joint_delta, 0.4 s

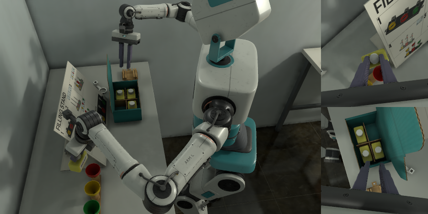R joints 96 47 -83 86 -73 88 -45, 519 -197 186, 2 32 -95, 100 -7 0, 26. L joints 87 69 -76 104 -97 79 21, 535 347 169, 40 -9 -91, -24 -97 -1, 27. Torso joints 321. Base. Camera 101 872 1041, 15 -68 -71, -98 -22 0

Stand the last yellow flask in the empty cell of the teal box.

R549345502183493639210500 L517422507620457570739494 B500500500
